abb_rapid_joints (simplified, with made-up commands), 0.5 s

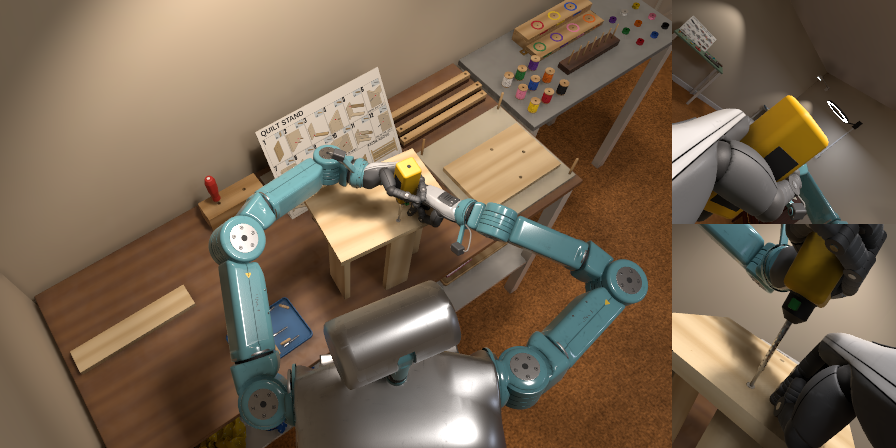R joints 88 59 -68 127 69 -47 45, 469 -102 1186, 21 44 -87, 76 49 42, 0, tips 21 44 80, 17 51 125, 6 43 74. L joints 120 12 -118 70 -142 -67 -11, 410 -96 1340, -88 -47 6, -47 88 1, 0, tips 18 -38 118, 20 -49 123, 5 -36 118. Torso joints 345. Base. Camera -258 111 2397, 51 -2 -86, -8 -100 -2
T_ROB_R: MoveAbsJ [88.1,59.3,-67.5,126.7,69.5,-46.6,44.7], v10, fine, tool0;
T_ROB_R: g_MoveTo 0.0;
T_ROB_R: Set_thumb [20.8,44.3,80.4];
T_ROB_R: Set_index [16.8,50.6,125.3];
T_ROB_R: Set_middle [6.0,43.4,74.3];
T_ROB_L: MoveAbsJ [119.6,12.0,-118.1,70.1,-142.0,-67.1,-10.7], v10, fine, tool0;
T_ROB_L: g_MoveTo 0.0;
T_ROB_L: Set_thumb [17.8,-38.5,118.4];
T_ROB_L: Set_index [20.4,-49.2,122.7];
T_ROB_L: Set_middle [5.1,-36.2,117.8];
Set_torso [345.4];
Set_base [0.0,0.0,0.0];

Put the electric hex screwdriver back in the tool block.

T_ROB_R: MoveAbsJ [87.0,58.7,-68.7,125.9,68.8,-46.6,44.4], v20, fine, tool0;
T_ROB_R: Set_thumb [20.8,44.2,80.8];
T_ROB_R: Set_index [15.7,55.6,125.5];
T_ROB_R: Set_middle [5.8,42.7,74.6];
T_ROB_L: MoveAbsJ [119.3,11.6,-117.3,69.3,-141.1,-67.6,-9.9], v30, fine, tool0;
T_ROB_L: Set_thumb [20.0,-60.0,109.6];
T_ROB_L: Set_index [19.1,-26.2,109.9];
T_ROB_L: Set_middle [5.1,-35.3,117.2];
Set_base [0.0,-0.1,0.0];
